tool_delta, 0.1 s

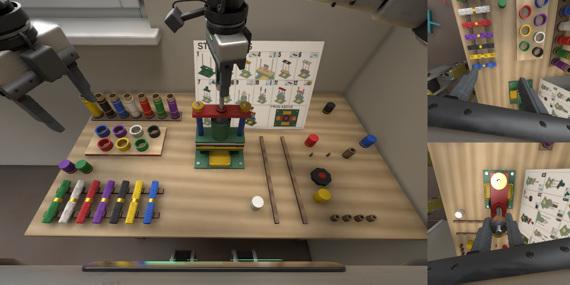R 19 250 329, 0 100 0, -23 0 97, 24. L -258 226 232, 0 100 -1, 33 1 94, 70. Base. Head 0 55. Camera 535, 0 82 57, 100 0 0

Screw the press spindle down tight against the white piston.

R499500501500500555495 L500500500 B500500500
